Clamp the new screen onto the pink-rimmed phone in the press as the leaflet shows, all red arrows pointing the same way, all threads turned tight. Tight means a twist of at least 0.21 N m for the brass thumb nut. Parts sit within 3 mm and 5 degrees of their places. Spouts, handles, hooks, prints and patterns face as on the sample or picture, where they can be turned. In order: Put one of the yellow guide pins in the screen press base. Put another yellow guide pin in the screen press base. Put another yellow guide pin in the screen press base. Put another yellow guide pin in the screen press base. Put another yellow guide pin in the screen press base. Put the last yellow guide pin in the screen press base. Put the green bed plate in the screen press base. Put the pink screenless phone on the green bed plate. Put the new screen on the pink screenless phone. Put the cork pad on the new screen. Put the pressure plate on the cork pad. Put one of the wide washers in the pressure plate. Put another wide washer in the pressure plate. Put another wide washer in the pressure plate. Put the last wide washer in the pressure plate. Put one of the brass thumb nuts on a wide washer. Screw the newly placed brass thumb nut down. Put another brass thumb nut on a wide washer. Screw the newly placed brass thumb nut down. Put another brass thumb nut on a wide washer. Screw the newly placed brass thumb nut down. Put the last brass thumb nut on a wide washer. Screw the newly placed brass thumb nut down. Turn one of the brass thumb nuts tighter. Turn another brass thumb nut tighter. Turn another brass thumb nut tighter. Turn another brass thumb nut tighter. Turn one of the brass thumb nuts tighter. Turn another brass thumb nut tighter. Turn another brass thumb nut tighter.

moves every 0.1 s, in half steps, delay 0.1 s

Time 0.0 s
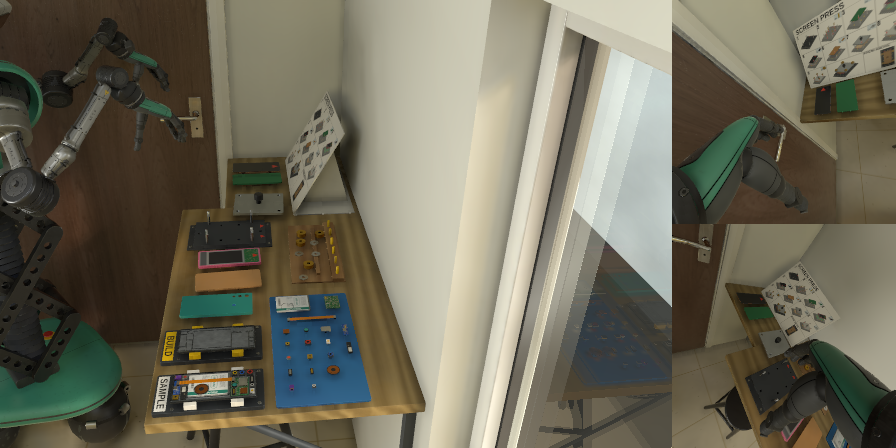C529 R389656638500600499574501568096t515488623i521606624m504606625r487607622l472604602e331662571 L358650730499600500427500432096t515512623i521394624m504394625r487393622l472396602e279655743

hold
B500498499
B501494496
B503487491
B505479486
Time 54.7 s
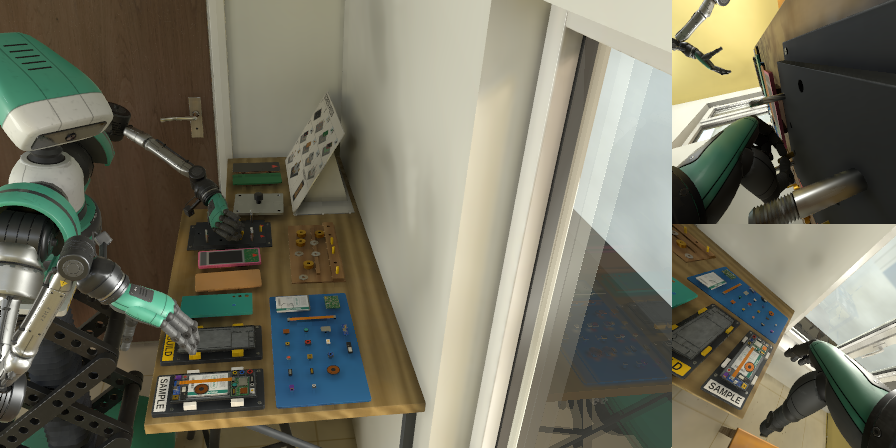C529 R430683467500600499599500514096t515488623i521606624m504606625r487607622l472604602e356701453 L443721627584553488514500599000t518464607i519446608m506456565r490458557l479459552e338662693

L500502500
L498502500
L494500500
L492498502
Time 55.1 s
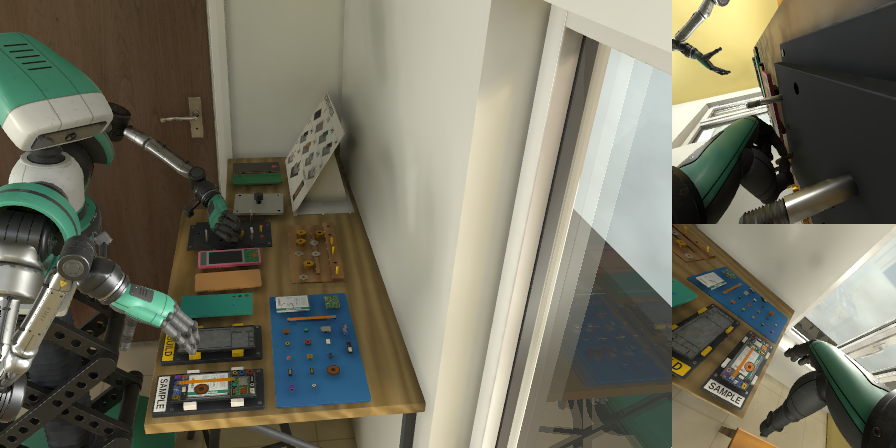C529 R430683467500600499599500514096t515488623i521606624m504606625r487607622l472604602e356701453 L443722627584553488514500599000t517464606i519446608m506456565r490458557l479459552e338663693

L492498502
L492498502
L494498500
L496500500
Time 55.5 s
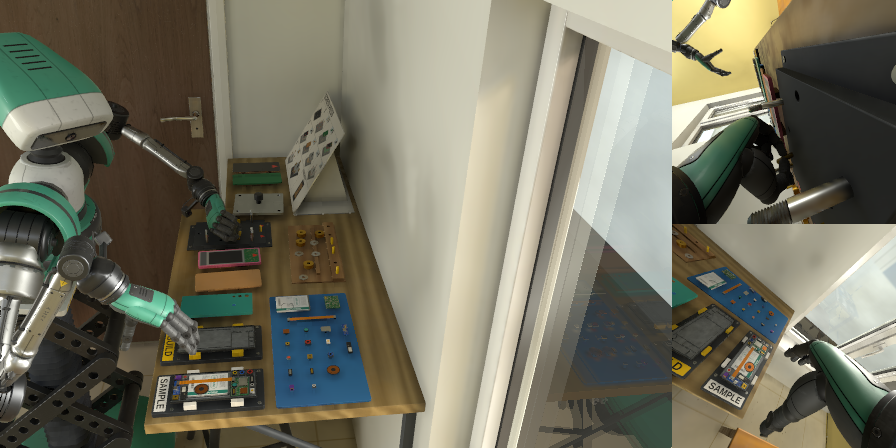C529 R430683467500600499599500514096t515488623i521606624m504606625r487607622l472604602e356701453 L441722627584553488514500599000t517464606i519447608m506456565r490458557l479459552e337661693

L498504500
hold
hold
hold
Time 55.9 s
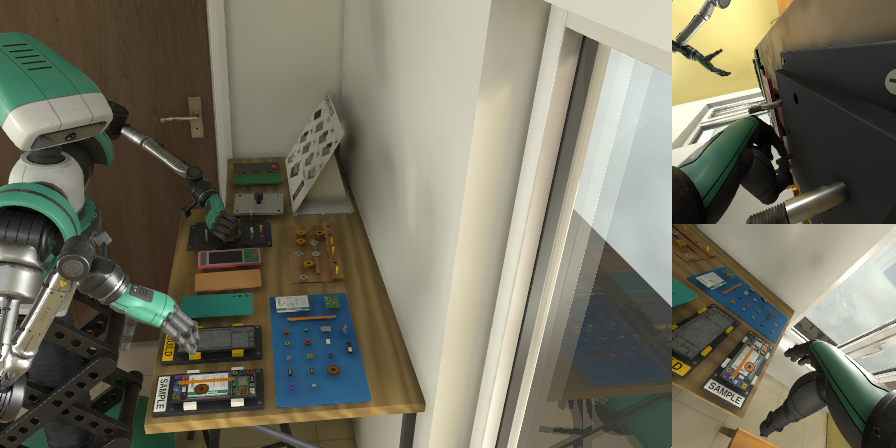C529 R430683467500600499599500514096t515488623i521606624m504606625r487607622l472604602e356701453 L441722627584553488514500599000t516464606i519447608m506456565r490458557l479459552e337661693

L500498500
L502498500
L506498500
L508498498
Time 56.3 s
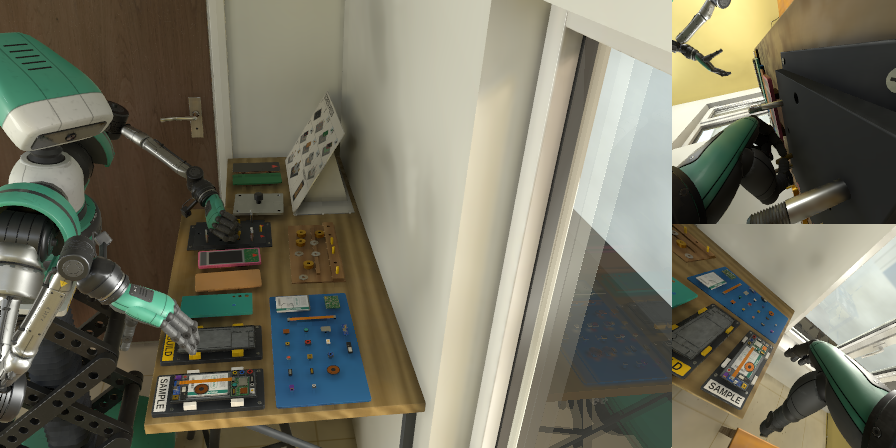C529 R430683467500600499599500514096t515488623i521606624m504606625r487607622l472604602e356701453 L441722627584553488514500599000t516464606i519447608m506456565r490458557l479459552e337661693

L504500498
L502504500
hold
L498504500
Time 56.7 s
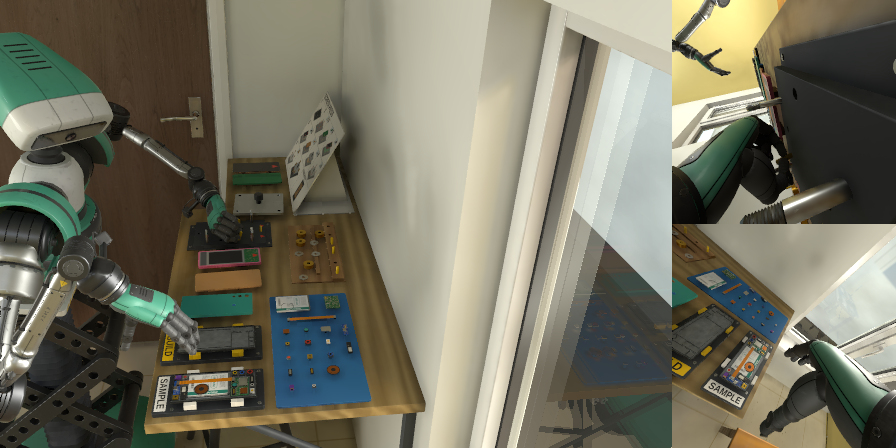C529 R430683467500600499599500514096t515488623i521606624m504606625r487607622l472604602e357701453 L442722627584553488514500599000t516464606i519447608m506456565r490458557l479459552e337662693

L498502500
hold
Lt502496499
hold
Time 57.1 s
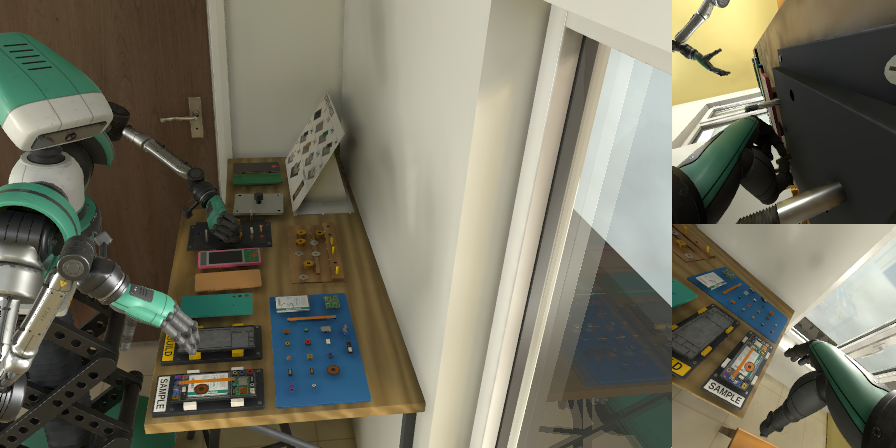C529 R430683467500600499599500514096t515488623i521606624m504606625r487607622l472604602e356701453 L442723627584553488514500599000t516464606i519447608m506456565r490458557l479459552e337662693

hold
hold
hold
hold
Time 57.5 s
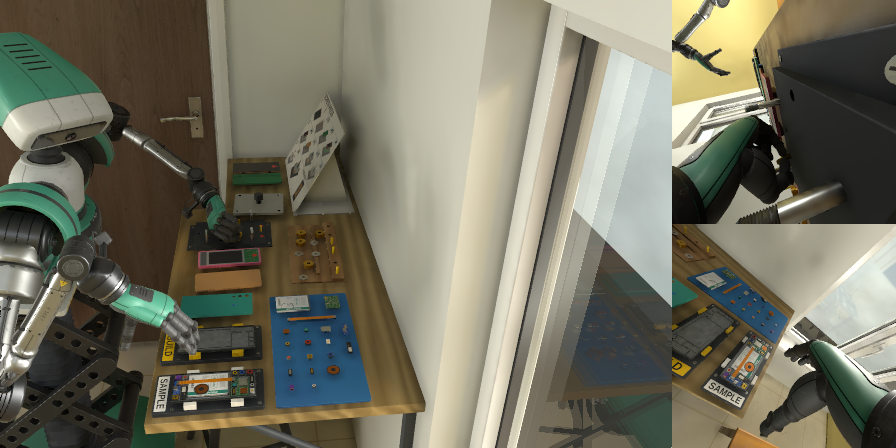C529 R430683467500600499599500514096t515488623i521606624m504606625r487607622l472604602e357701453 L442723627584553488514500599000t517464607i519447608m506456565r490458557l479459552e337662693

L498502500
hold
L496502502
L496502502
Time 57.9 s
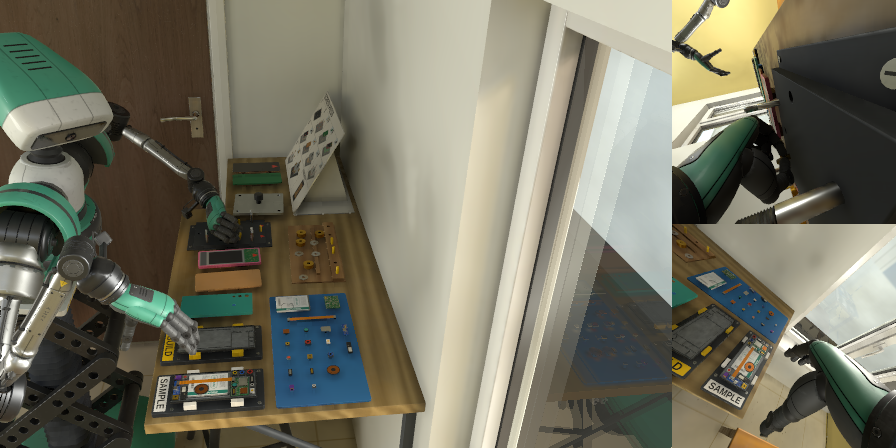C529 R430683467500600499599500514096t515488623i521606624m504606625r487607622l472604602e356701453 L441723627584553488514500599000t517464607i519447608m506456565r490458557l479459552e337662693

L496502500
hold
hold
hold
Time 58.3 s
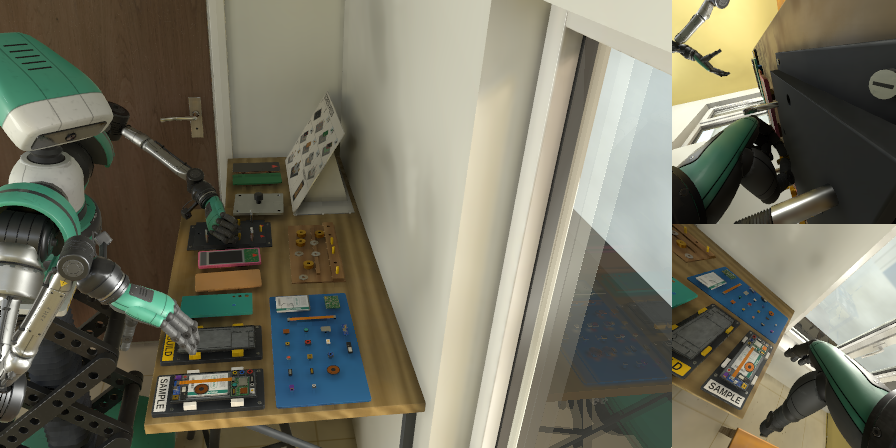C529 R430683467500600499599500514096t515488623i521606624m504606625r487607622l472604602e356701453 L441723627584553488514500599000t518464607i519447608m506456565r490458557l479459552e337662693

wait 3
Lt500497498i501503498
L498500500t500499499i500501499
Lt500501500i500499500
Lt500502500
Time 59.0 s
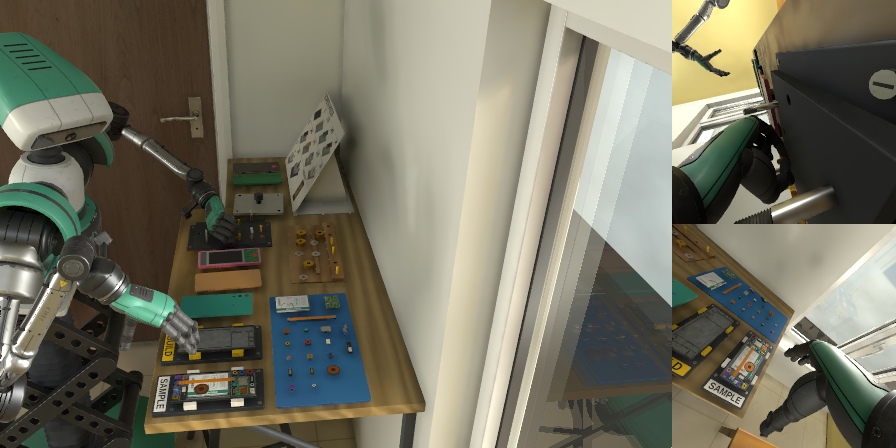C529 R430683467500600499599500514096t515488623i521606624m504606625r487607622l472604602e356701453 L441723627584553488514500599000t518465607i519446608m506456565r490458557l479459552e337662693

Lt500503500i500498500
Lt500503500i499497500
Lt500506501i499492500m500500502r500501501l500500501
Lt500504500i499492500m500499504r500500503l500500503
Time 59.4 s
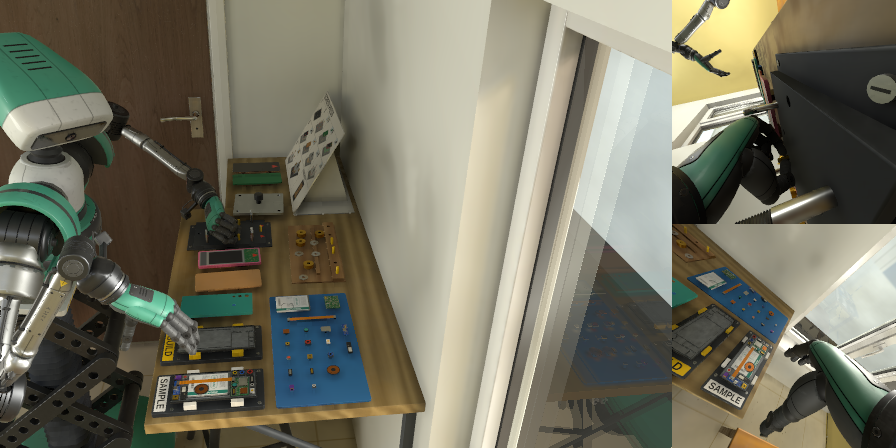C529 R430683467500600499599500514096t515488623i521606624m504606625r487607622l472604602e356701453 L440723627584553488514500599002t518467607i519444608m506456565r490458557l479459552e337662693

Lm500500504r500500504
Lm500501507r500501503l500500503
Lt500499500m500501505r500500502l501502504
Lm500501504r500500502
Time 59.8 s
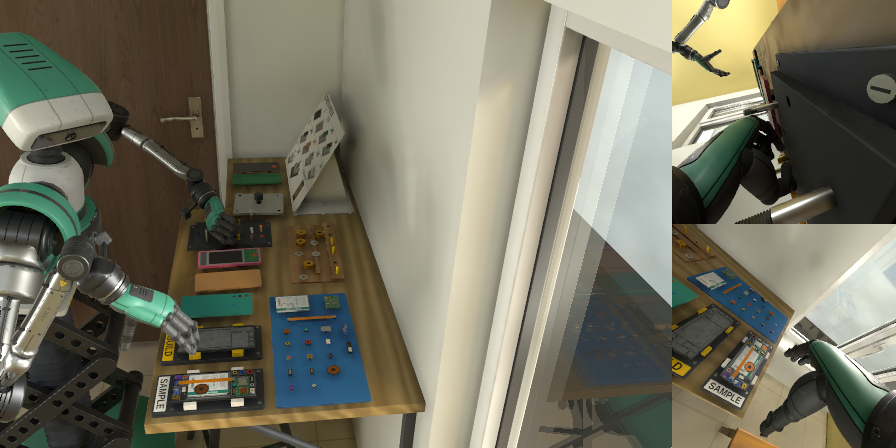C529 R430683467500600499599500514096t515488623i521606624m504606625r487607622l472604602e356701453 L440723627584553488514500599009t517471607i518437608m506456569r490458561l478459555e337662693

Lm500500502r500500502l500501503
L500498500r500500502
L500496500r500500502l500500501
L500490500
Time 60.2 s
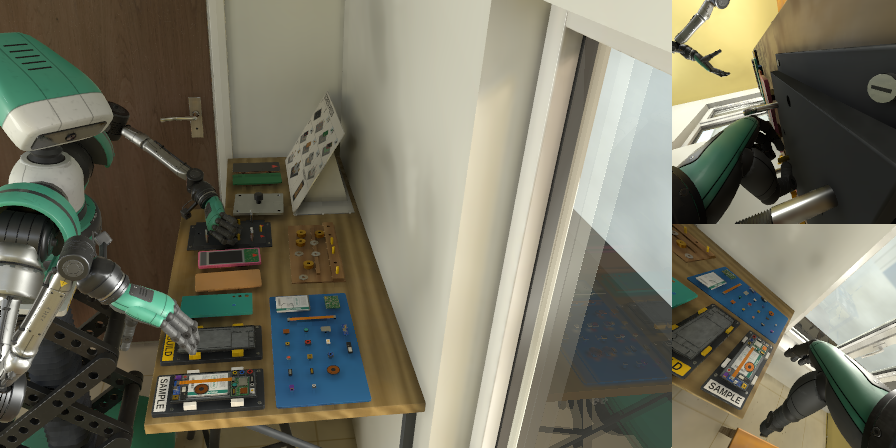C529 R430683467500600499599500514096t515488623i521606624m504606625r487607622l472604602e356701453 L440723627584553488514500599008t518470607i518436608m506457574r490458564l478461559e337662693

L500484500r500501501
L500476498
L500468498r500501501
L498460500
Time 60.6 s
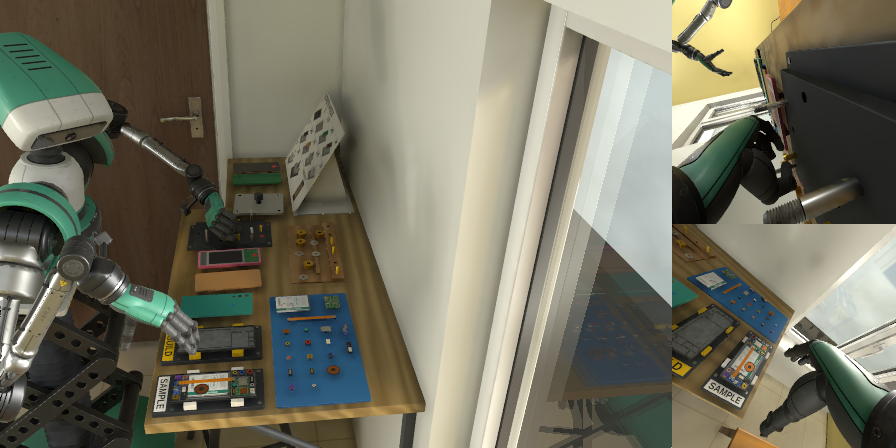C529 R430683467500600499599500514096t515488623i521606624m504606625r487607622l472604602e357701453 L441719627584553488514500599008t518470607i518436608m506457574r490459565l479461560e336661693

L498456500
L500466500
L502480500
L500486500
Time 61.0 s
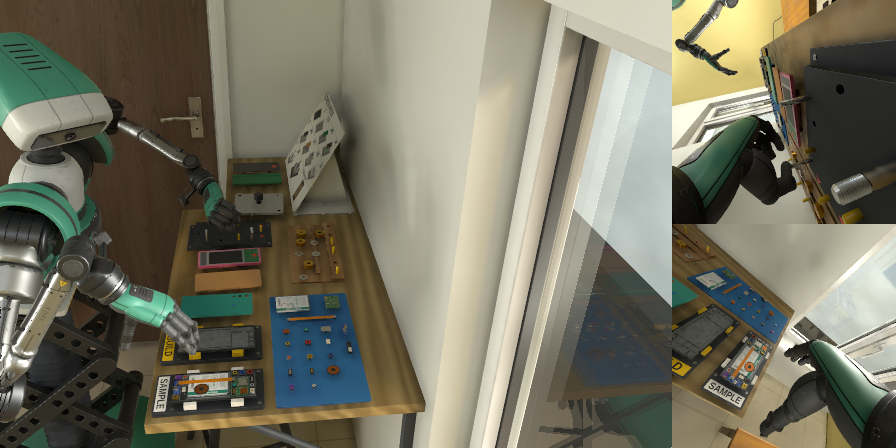C529 R430683467500600499599500514096t515488623i521606624m504606625r487607622l472604602e357701453 L440712627584553488514500599008t518470607i518436608m506457574r490460566l479461560e334658693

L500486498500500504500t500503500i500497500
L500486498498502512500t499508500i499492500
L502486496497502522500t498513500i498487499
L502486496499502528500t497514505i497484506
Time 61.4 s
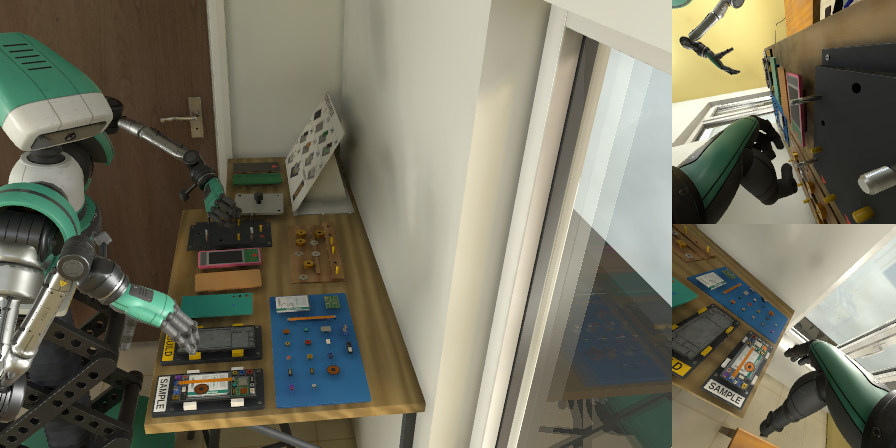C529 R430683467500600499599500514096t515488623i521606624m504606625r487607622l472604602e356701453 L440709627581558487514502599016t517475607i517431608m506457574r490460566l479461560e334657693

L502488494499502528500t498515512i498483514
L500490492499502528500t499514516i499486516
L500492490497502530500t502509512
L500492490497502530500t503505506
